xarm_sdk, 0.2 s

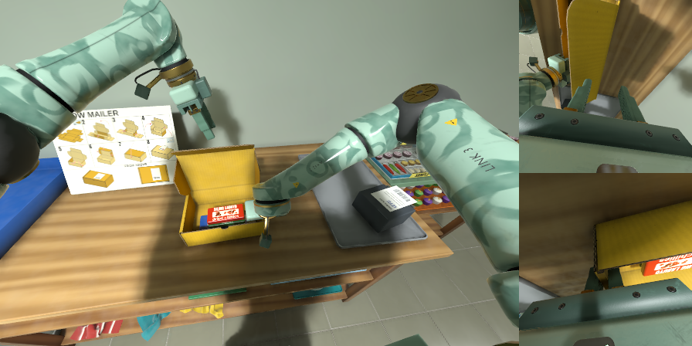R 482 -98 41, 41 -2 -91, 5 100 0, 9. L 603 19 296, -2 -28 -96, 100 -5 -1, 48. Base. Head -13 42. Camera 173 -18 517, 72 -16 -68, -22 -98 0
right.set_servo_cartesian([482.3, -98.3, 40.9, 179.9, 24.1, 176.9])
right.set_gripper_position(69)
left.set_servo_cartesian([603.4, 19.3, 295.8, -179.6, 16.2, 87.0])
left.set_gripper_position(369)
base.move(0.0, 0.0, 0.0)
head.move(-12.6, 42.5)

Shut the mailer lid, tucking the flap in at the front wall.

right.set_servo_cartesian([482.0, -98.2, 41.3, 179.7, 24.1, 176.9])
right.set_gripper_position(0)
left.set_servo_cartesian([593.2, 20.7, 287.1, -179.6, 16.2, 87.0])
left.set_gripper_position(470)
base.move(0.1, 0.0, 0.0)
